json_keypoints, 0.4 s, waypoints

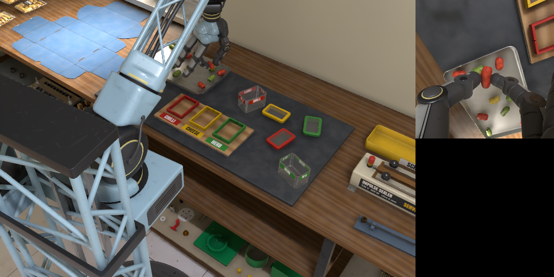R 759 152 124, 0 0 -100, -85 53 0, 13, tips 0 -18 176, 30 115 165, 0 18 178, -30 117 163. Base. Camera -445 -563 1119, 61 37 -70, 52 -86 0
{"arm": {"points": [759.3, 151.9, 243.9, 773.2, 143.3, 123.9, 744.9, 161.1, 124.0], "thumb": [0.0, -18.2, 175.7], "index": [30.3, 114.6, 165.5], "middle": [0.0, 18.5, 177.9], "ring": [-30.3, 116.9, 163.0]}, "base": [0.0, 0.0, 0.000]}

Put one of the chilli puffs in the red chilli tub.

{"arm": {"points": [734.3, 43.6, 243.6, 741.9, 38.5, 123.6, 724.9, 49.0, 123.7], "thumb": [0.0, -16.6, 175.0], "index": [30.3, 120.3, 160.0], "middle": [0.0, 15.5, 176.9], "ring": [-30.3, 116.6, 163.2]}, "base": [0.1, 0.0, 0.000]}
